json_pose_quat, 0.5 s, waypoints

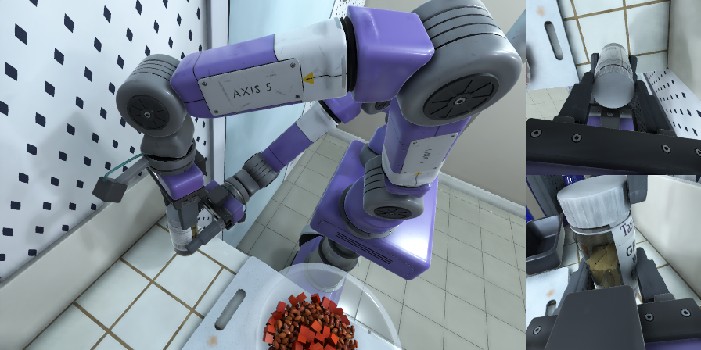R 352 458 125, 23 96 -18, 97 -23 0, 52. L 351 453 211, 0 0 -100, 94 -34 0, 48. Camera 141 632 600, 25 -63 -73, -86 -49 13
{"right": {"position": [0.352, 0.458, 0.125], "rotation": [0.397, -0.602, -0.476, -0.504], "gripper": 0.052}, "left": {"position": [0.351, 0.453, 0.211], "rotation": [0.002, -0.820, -0.572, 0.001], "gripper": 0.048}}

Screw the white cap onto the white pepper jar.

{"right": {"rotation": [0.402, -0.597, -0.482, -0.500], "gripper": 0.042}, "left": {"position": [0.350, 0.452, 0.210], "rotation": [0.003, -0.825, -0.565, 0.005], "gripper": 0.068}}
